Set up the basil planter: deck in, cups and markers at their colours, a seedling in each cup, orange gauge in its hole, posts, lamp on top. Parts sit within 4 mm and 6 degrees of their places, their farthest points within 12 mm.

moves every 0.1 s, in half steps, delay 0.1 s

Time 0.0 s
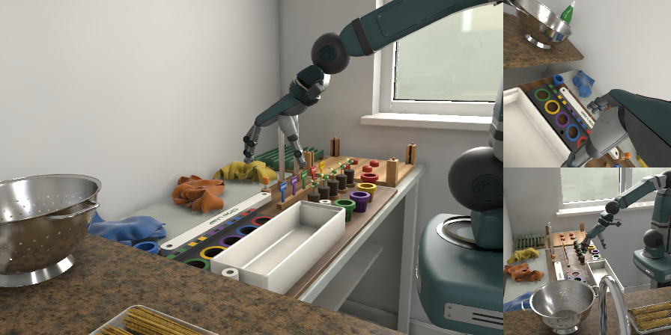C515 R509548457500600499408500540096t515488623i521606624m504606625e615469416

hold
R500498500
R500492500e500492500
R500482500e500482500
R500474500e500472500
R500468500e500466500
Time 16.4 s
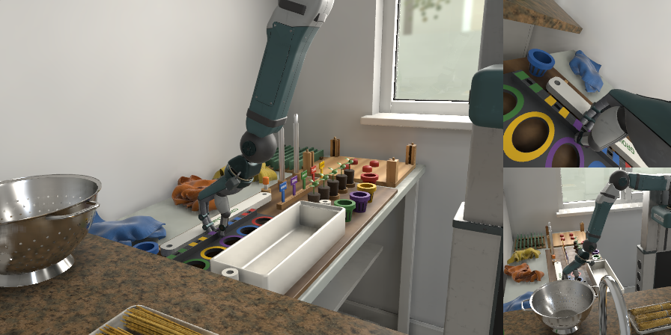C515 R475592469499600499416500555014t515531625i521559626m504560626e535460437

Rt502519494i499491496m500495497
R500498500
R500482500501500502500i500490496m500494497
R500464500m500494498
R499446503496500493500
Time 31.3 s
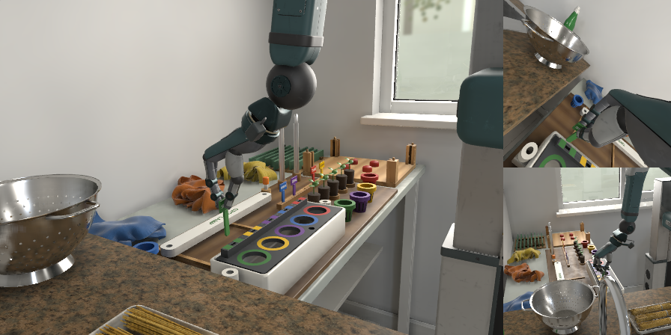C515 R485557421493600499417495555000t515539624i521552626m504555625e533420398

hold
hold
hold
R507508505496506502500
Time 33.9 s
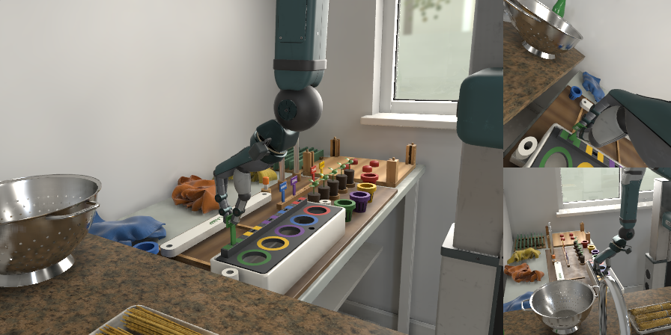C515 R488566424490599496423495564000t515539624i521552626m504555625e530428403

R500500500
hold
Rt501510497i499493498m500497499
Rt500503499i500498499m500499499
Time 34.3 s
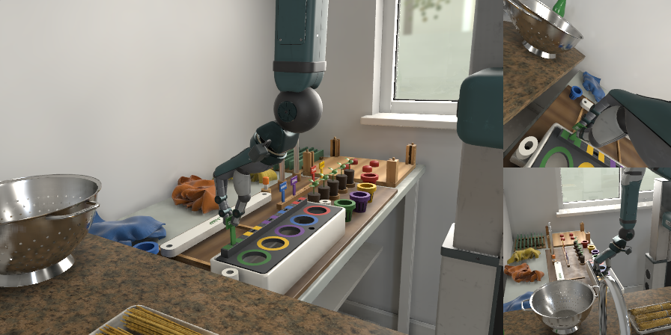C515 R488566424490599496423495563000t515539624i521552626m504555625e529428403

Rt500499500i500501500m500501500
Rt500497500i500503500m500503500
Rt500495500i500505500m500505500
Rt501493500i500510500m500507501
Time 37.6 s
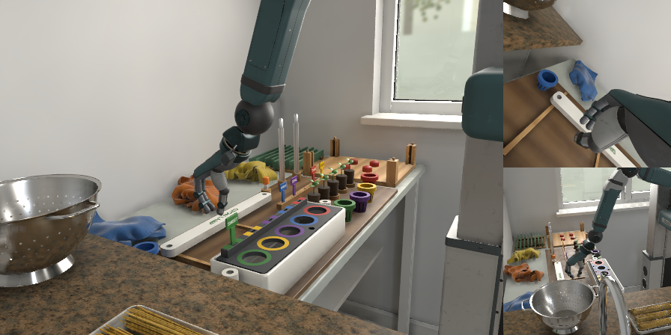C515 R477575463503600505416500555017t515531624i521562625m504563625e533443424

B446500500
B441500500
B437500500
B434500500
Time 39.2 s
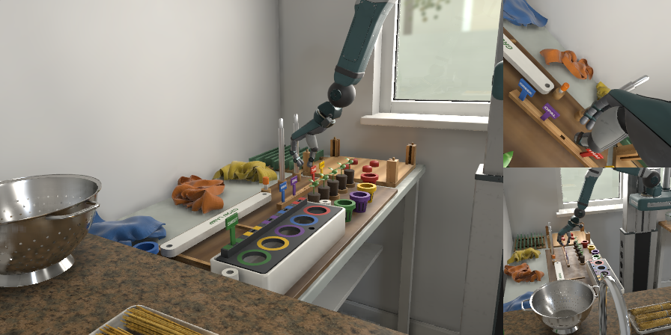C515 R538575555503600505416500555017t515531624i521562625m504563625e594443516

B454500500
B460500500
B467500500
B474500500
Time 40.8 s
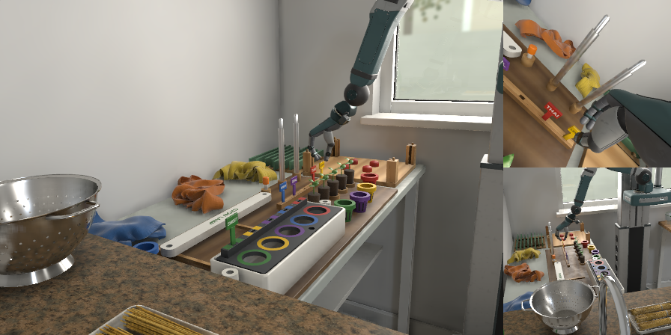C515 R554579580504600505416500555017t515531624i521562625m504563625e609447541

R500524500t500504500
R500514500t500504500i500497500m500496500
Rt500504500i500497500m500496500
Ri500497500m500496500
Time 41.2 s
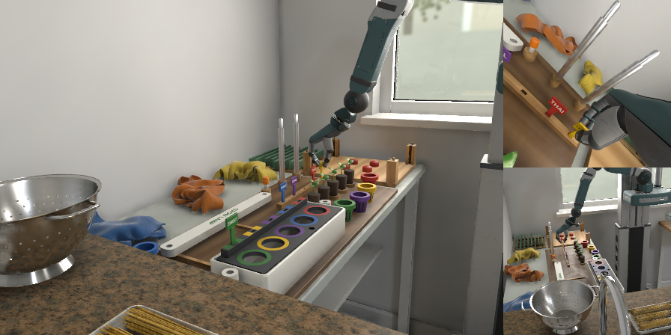C515 R554583580503600505416500555009t516535624i521559625m504558625e608451542

Rt499504500i500496500m500496500
Rt499504500m500496500
Rt500499500i500496500m500496500
Rt500504498i500499499m500500499
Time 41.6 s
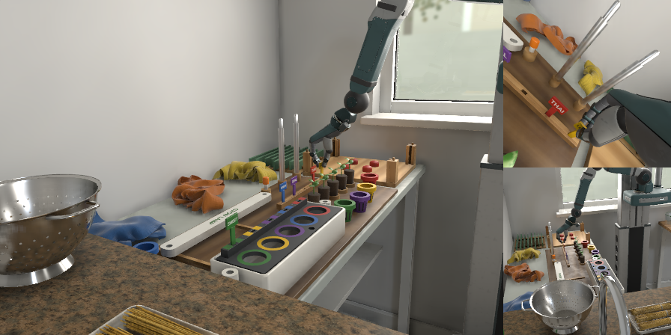C515 R554583580503600505416500555002t515538625i521556625m504554625e608451542

Rt501510496i500496498m500499498
Rt501515495i499495497m501498498
Rt501513496i499494498
Rt501511496m500496498
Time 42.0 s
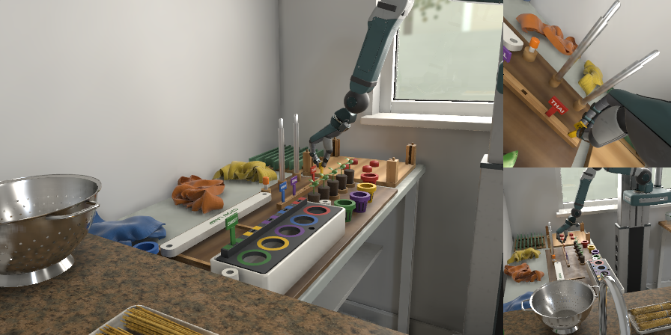C515 R554583580503600505416500555000t515540624i521555625m504554625e608451542

Ri500493497
hold
R500496500
R500480500
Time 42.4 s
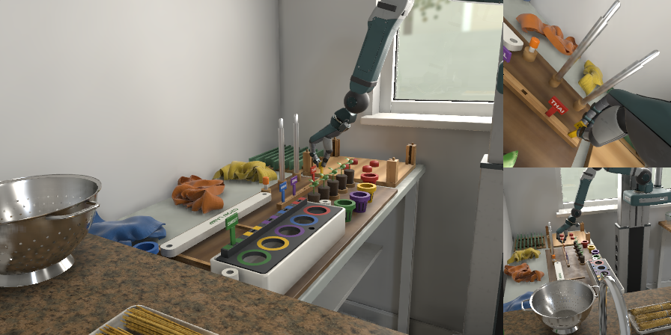C515 R554583580503600505416500555000t515540624i521555625m504554625e608451542

R502458499
R506434495
R515420489501500502500
R536422474
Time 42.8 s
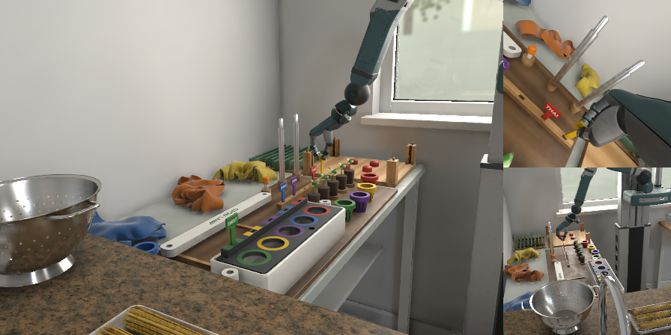C515 R554575580503600505416500555000t515540624i521555624m504554625e610444541

R555434458503500501500
R567446450504500503500
R570454447
R568464448501500502500
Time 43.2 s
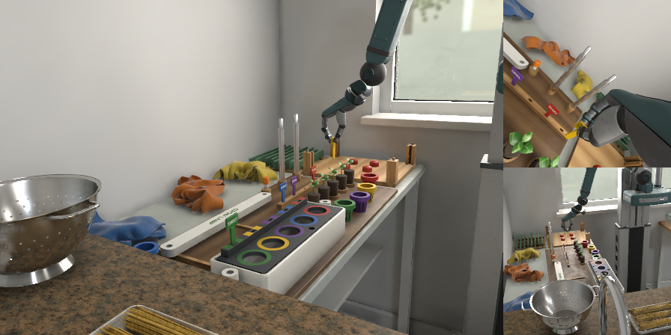C515 R565561572501600507416497555000t515540624i521555624m504554625e617428535

R564474452501500502500
R545496465
R525514482500500500500
R508516494
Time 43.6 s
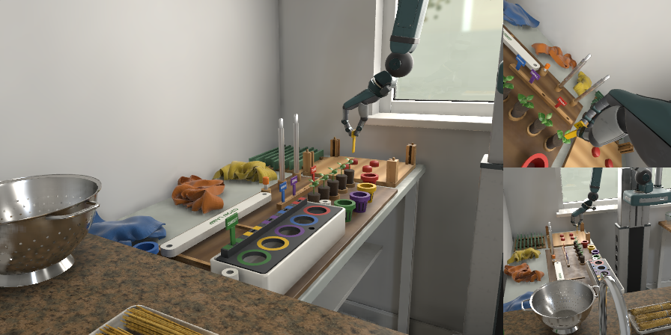C515 R577555563499600508416495555000t515540624i521555624m504554625e623419531

hold
hold
hold
R500500500 B502500500
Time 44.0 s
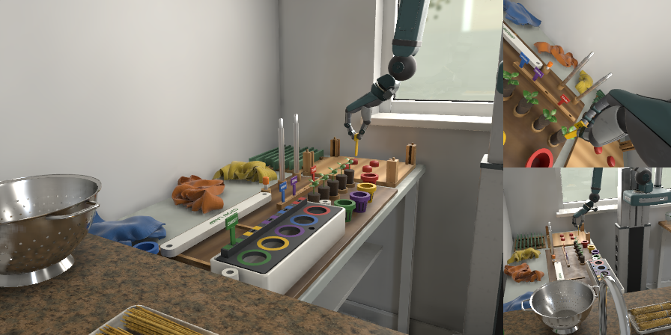C515 R578557562499600508416495555000t515540624i521555624m504554625e622420532

B507500500
B514500500
B522500500
R498500496 B529500500
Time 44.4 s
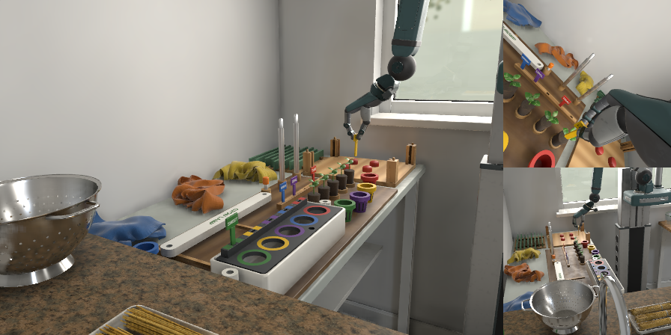C515 R577557560499600508416495555000t515540624i521555624m504554625e620420529

B536500500
B543500499
B549500499
B555500499
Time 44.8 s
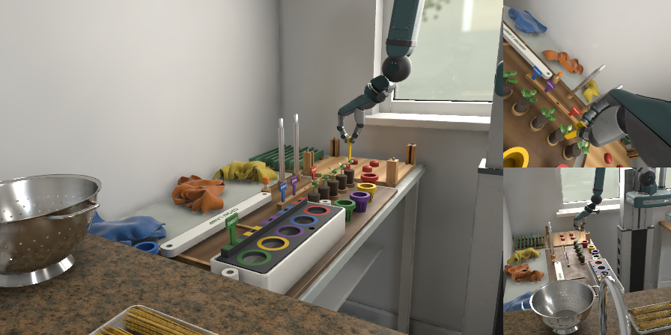C515 R569557547499600508416495555000t515540624i521555624m504554625e612420517

B559500500
B564500500
B567500500
B570500499
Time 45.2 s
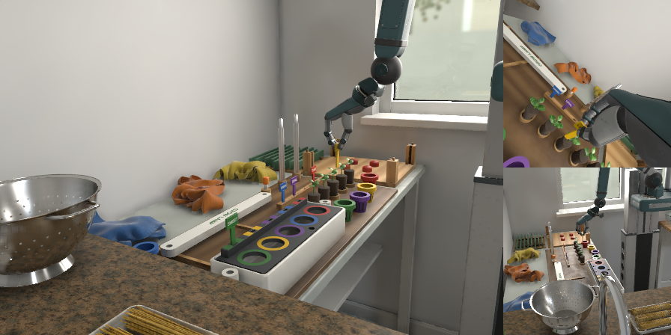C515 R555557527499600508416495555000t515540624i521555624m504554625e599420497

B572500499
B573500499
B574500500
B573500500
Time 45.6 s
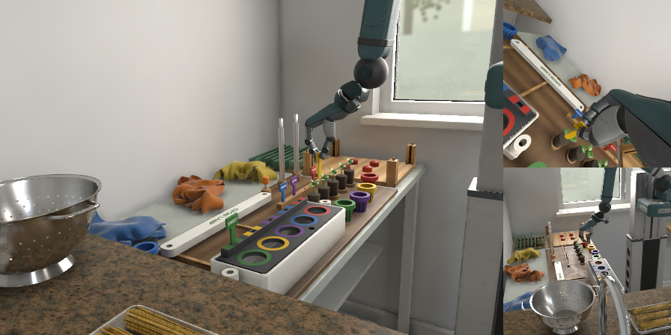C515 R538557501499600508417495555000t515540624i521555624m504554625e582420471

B572500499
B570500499
B567500499
B564500500
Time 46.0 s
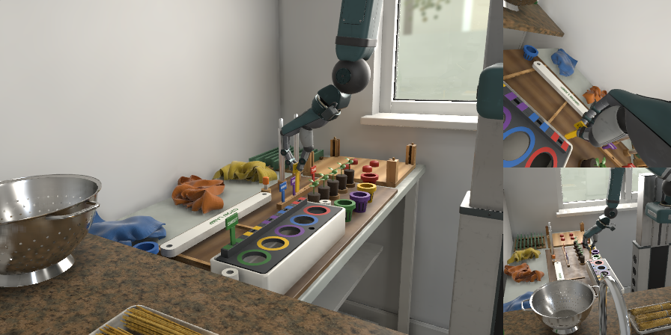C515 R521557476499600508417495555000t515540624i521555624m504554625e565420446

B560500500
B555500500
B549500499
B543500499
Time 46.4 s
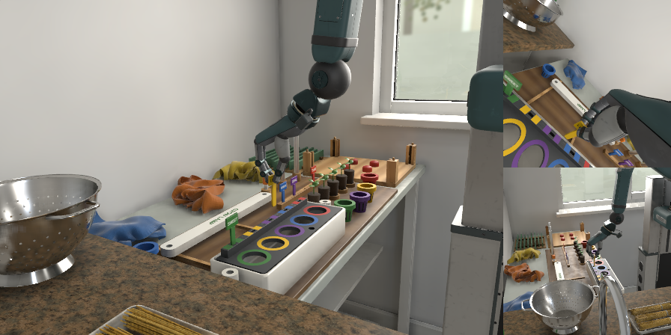C515 R507557454500600508417495555000t515540624i521555624m504554625e551420424

B536500500
B529500500
B523500500
B515500500
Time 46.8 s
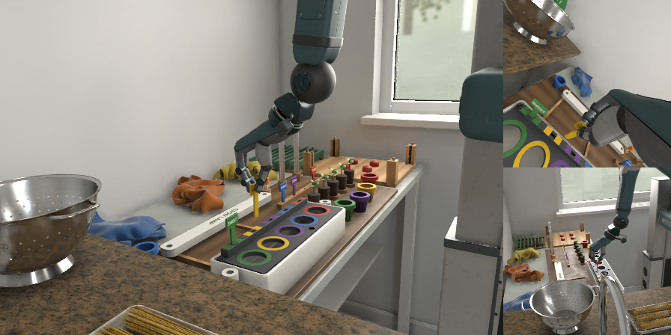C515 R498557441500600508417495555000t515540624i521555624m504554625e542420411

B507500500
hold
hold
hold
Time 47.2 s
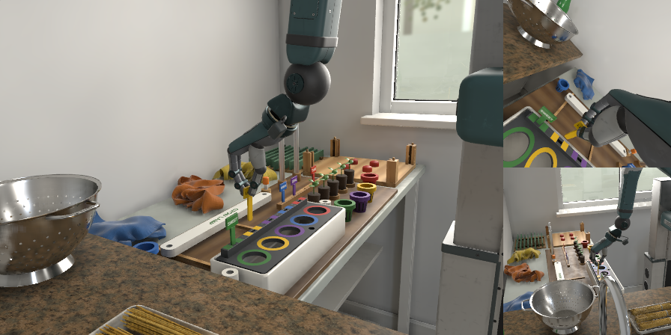C515 R496557438500600508417495555000t515540624i521555624m504554625e540420408

hold
R501508493503494496500
R501514488504488494500
R502516486503488492500
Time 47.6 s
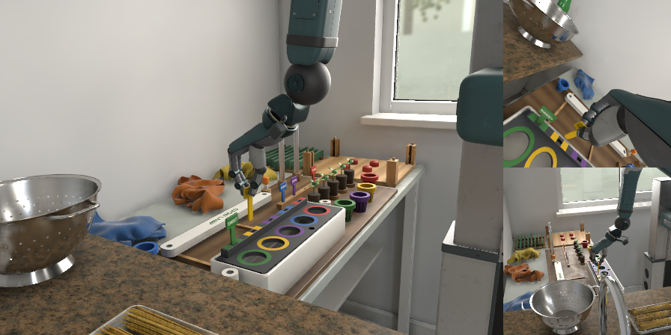C515 R496558438500600509416496554000t515540624i521555624m504554625e539421408

R501514488504488494500
R500512496
R498510501i499493498m501495498
R499506503499500498500
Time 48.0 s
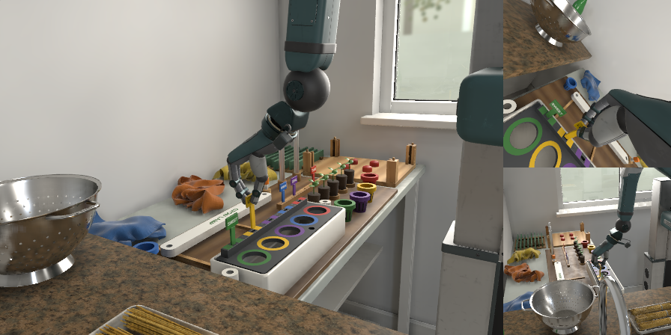C515 R497561436504599511412498547000t515540624i521555624m504554625e537423408

hold
hold
hold
R500498500
R500496500
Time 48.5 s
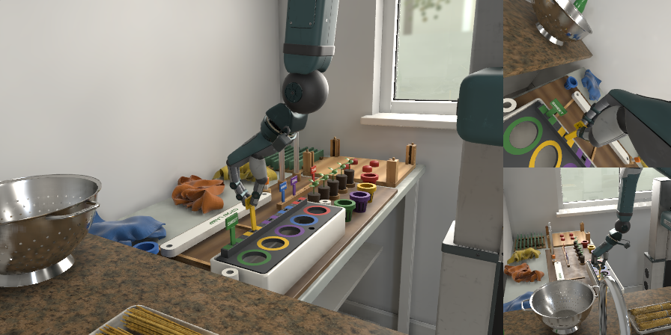C515 R497562436505599511412499547000t515540624i521555625m504554625e537423408

R500498500
R498502501
hold
hold
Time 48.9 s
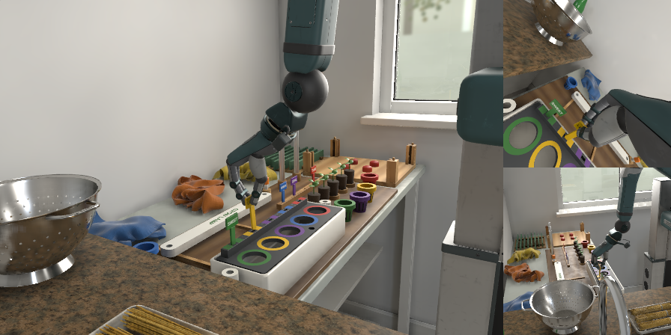C515 R496562436505599511412499547000t515540624i521555625m504554625e537423408

R500500500501500502500
hold
hold
R499502503
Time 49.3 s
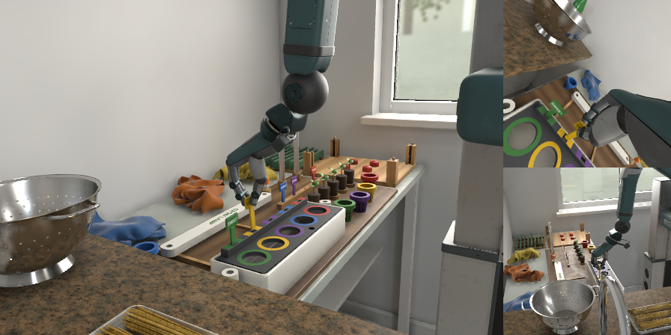C515 R496562436504599511412498547000t515540624i521555625m504554625e537424408

R497504504
R497506504
R499506503
hold
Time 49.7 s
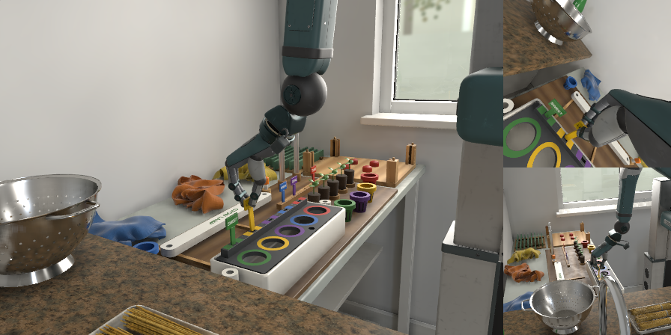C515 R496563437504599512412498547000t515540624i521555625m504554625e536424409

R500502500
hold
hold
R503496496
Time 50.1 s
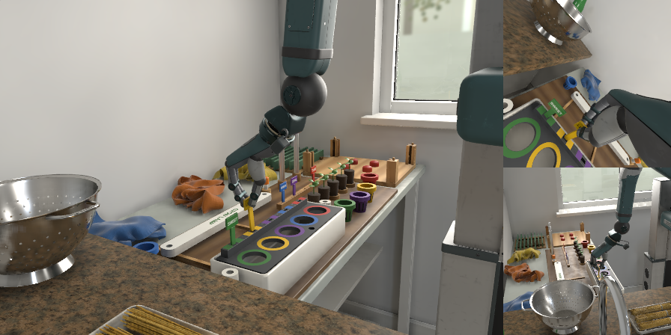C515 R496563437504599512412498547000t515540624i521555625m504554625e536425409

R503490492
hold
R501496497
hold
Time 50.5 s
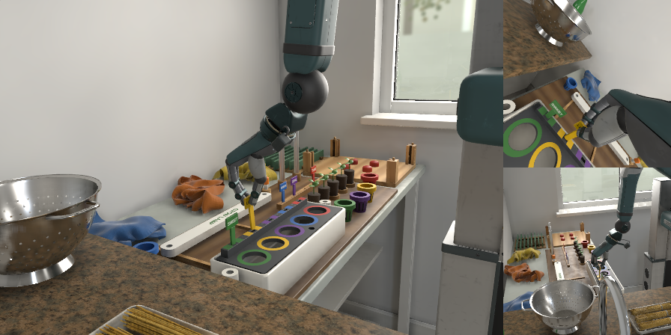C515 R496561436504599511412498547000t516540624i521555625m504554625e537423408

hold
R501498497503498501500
R502498495505494502500t500510497i500493497
R501502497
R501504502
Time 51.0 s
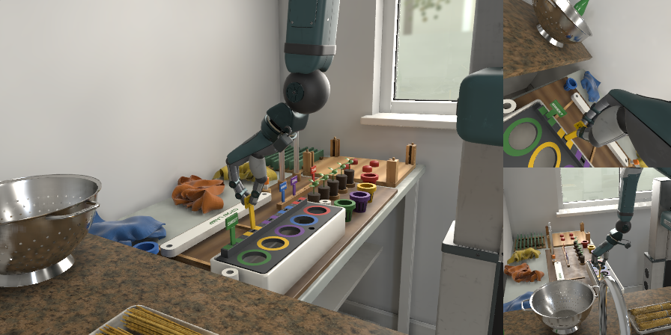C515 R496561435503599513411497545000t515540624i521555625m504554625e537423408

R499502503500500500500
hold
R500500500
hold
hold
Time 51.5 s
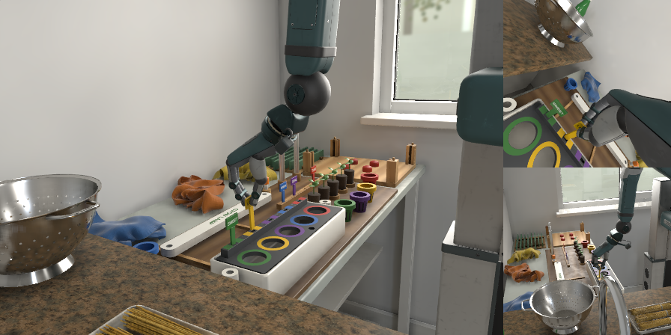C515 R496562436503599514411496545000t515540624i521555625m504554625e536424408

R502498499
R503496496
R504498498
R501502502
hold
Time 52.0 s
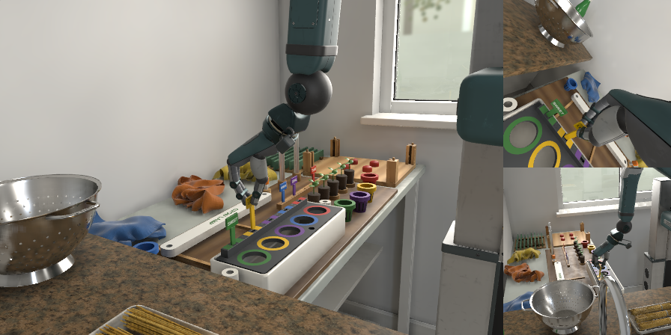C515 R497561435503599514411496545000t515540624i521555625m504554625e537423408

R500502500
hold
hold
R501498502497502499500
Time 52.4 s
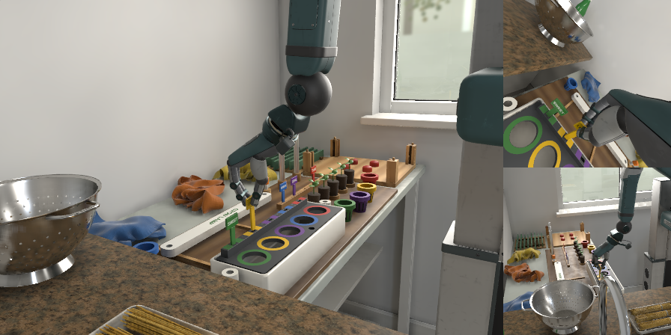C515 R497562435503599514411496545000t515540624i521555625m504554625e536424408

R501498502496506500500
R499500503
R499502503
Rt501511496m500496498
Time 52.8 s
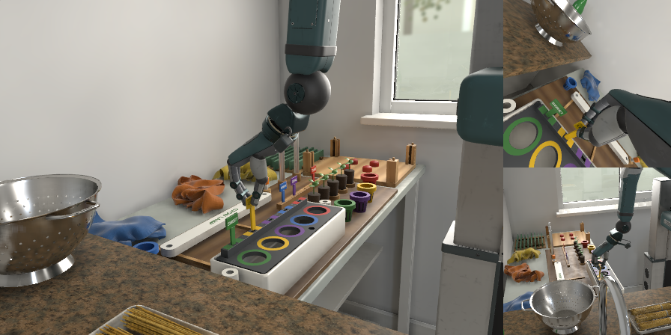C515 R497562436503599512412497547000t515540624i521555625m504554625e537423408

hold
R500500500
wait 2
R499502503
R497504504499502498500
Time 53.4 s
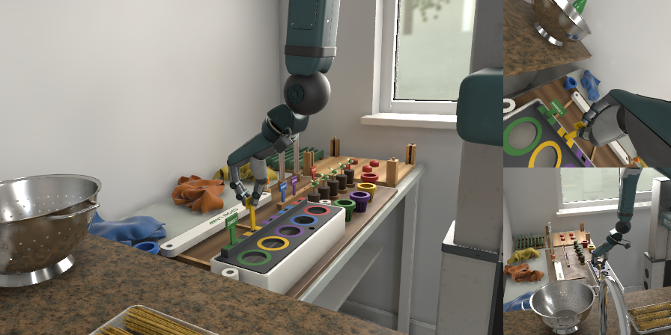C515 R497562436503599512412497547000t515540624i521555625m504554625e537424408

R497506504
R499506503
R500504500500500500500
R500500500
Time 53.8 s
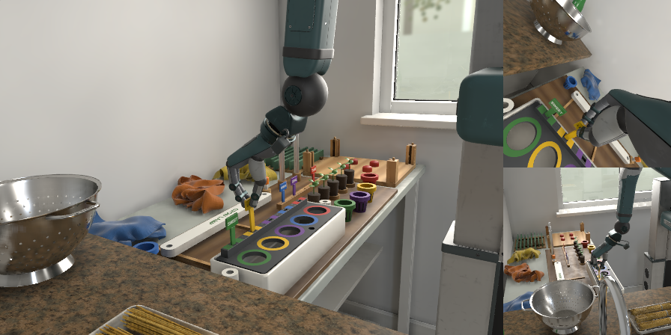C515 R496563437504599511412498548000t515540624i521555625m504554625e536425409

hold
hold
R503506501
R505512502500502500500
R504516503
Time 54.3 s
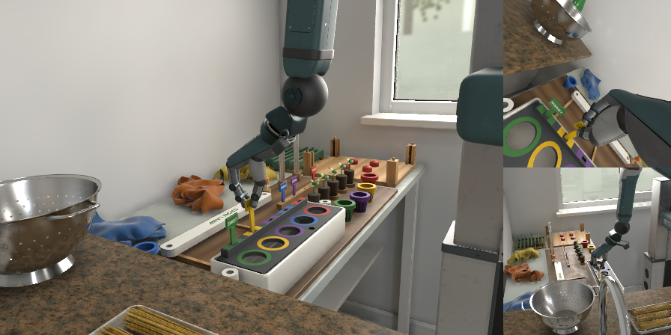C515 R496563437504599511412498548000t515540624i521555625m504554625e536425409

R501514502
R500510500
hold
hold
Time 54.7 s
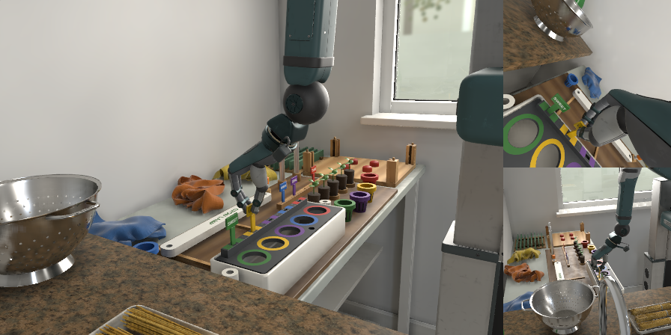C515 R497566437504599511413498549000t515540624i521555625m504554625e535427411

hold
Rt501505498i500497499m500498499
Rt500501500i500499500m500499500
Rt500498500i500502500m500502500
Rt500496500i500504500m500504500
Rt500494500i500507500m500507500
Rt500494500
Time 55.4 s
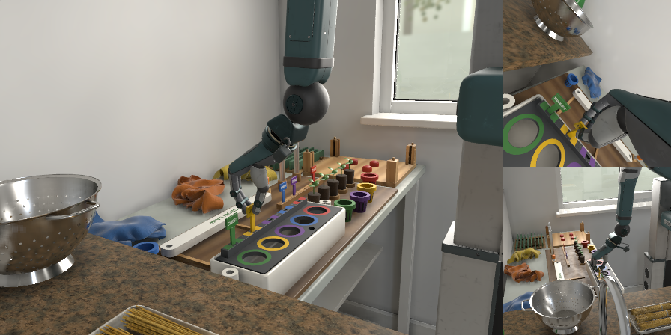C515 R497566437504599511413498549005t515537624i521558625m504557625e535428411

Ri500502500
hold
hold
R500498500
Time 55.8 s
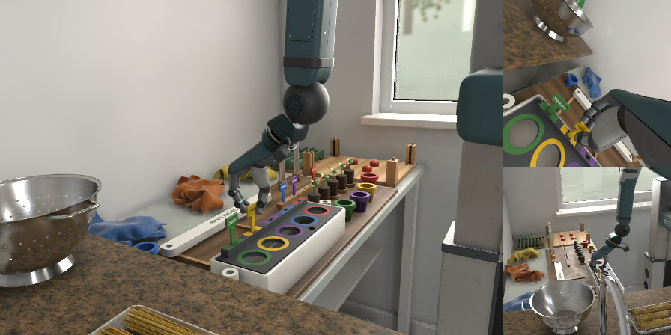C515 R497566437504599511413498549015t515532624i521561625m504562625e535428411

R500486500i500501500
R500462500
R484458508498500501500t500499500m500501500
R454474525496504502500
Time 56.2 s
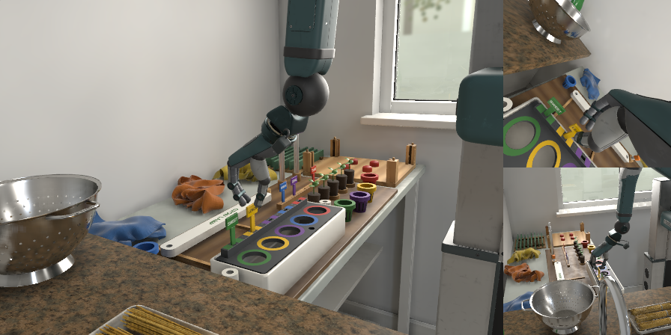C515 R497563437504599511413498549015t515532624i521562625m504562625e537424409

R427502538494506501500
R413530545492506502500
R411546545493506503500
R416552543493508503500
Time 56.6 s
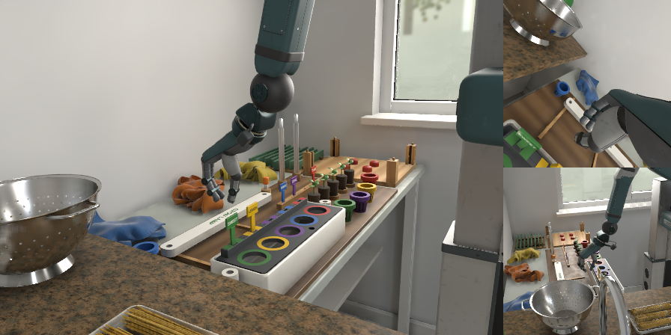C515 R483562444503600507414499551016t515531624i521562625m504562625e534427410

R433550532495506503500
R460548519
R481534507499502503500
R494516501
